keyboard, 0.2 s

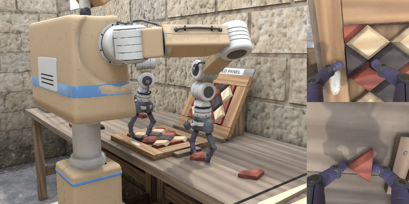R 170 391 1099, 0 100 0, -59 0 81, 43, tips 0 -28 147, 0 31 147. L -55 361 1299, -10 99 14, 83 0 56, 52, tips 0 33 145, 0 -35 147. Base. Camera 487, 0 17 98, 100 1 0

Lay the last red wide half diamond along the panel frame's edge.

R> r1 x14 thumb 0 -3 -1 index 0 0 -1 L> z8 thumb 0 1 1
